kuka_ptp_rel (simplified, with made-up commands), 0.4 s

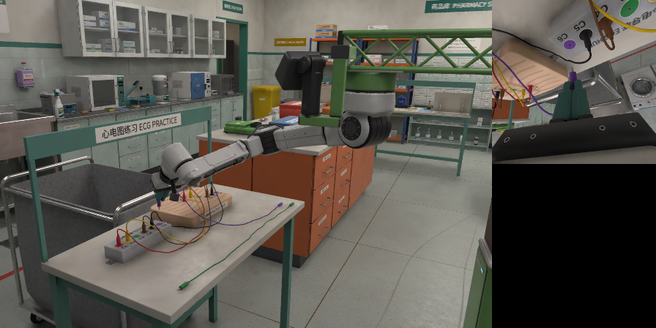R joints 31 76 -101 95 36 -88 103, 990 34 154, 54 -34 -77, 54 84 0, 5. Torso joints 446. Base. Camera 245 1114 625, 35 -90 -26, -93 -37 1

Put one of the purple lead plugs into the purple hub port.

PTP_REL {A1 -0.26, A2 -2.75, A3 -3.01, A4 -2.04, A5 -2.94, A6 2.59, A7 1.73}
GRIP(0.1)
